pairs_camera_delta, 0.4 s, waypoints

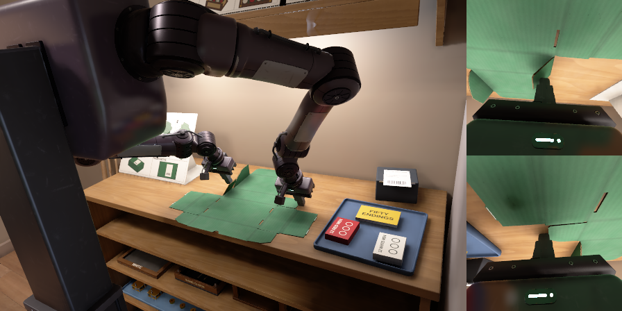R 226 154 1087, 36 63 69, -85 -8 52, 0. L -17 92 1217, 35 63 70, -85 -9 51, 0. Base. Camera 1368, -12 -93 -35

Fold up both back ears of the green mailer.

R: position x=-2 y=+4 z=+3 rotation rx=+0.0 ry=-0.4 rz=+0.3 grip=+5 | L: position x=+11 y=+38 z=+9 rotation rx=-0.1 ry=+0.2 rz=-0.1 grip=+1 | base forward=+0 left=+0 turn_left=+0.0
